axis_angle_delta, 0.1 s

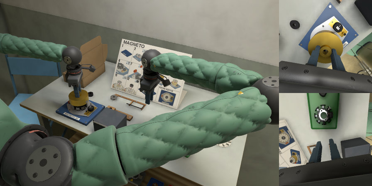R 661 -229 152, 0 1 -100, -100 4 0, 22. L 595 135 111, 0 1 -100, -90 -44 0, 31. Base. Camera -134 -546 818, 73 34 -59, 43 -90 2

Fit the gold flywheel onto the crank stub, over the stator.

right position: 0.0 0.0 0.0; rotation: -0.99 -0.11 0.07 0.1
left position: -0.1 0.0 -1.3; gripper: 0.0
base: 0.0 0.0 0.0
